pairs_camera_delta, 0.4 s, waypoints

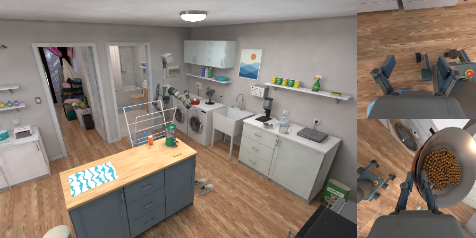R 214 -353 3545, 36 64 68, 93 -23 -28, 16. L -195 49 3929, 51 63 58, 48 36 -80, 96. Base. Camera 2173, 0 -92 -39

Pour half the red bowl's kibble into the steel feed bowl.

R: position x=-3 y=-39 z=-13 rotation rx=+0.1 ry=-3.2 rz=-3.3 grip=-16 | L: position x=+0 y=+0 z=+0 rotation rx=+0.1 ry=+0.0 rz=+0.0 | base forward=+0 left=+0 turn_left=+0.0
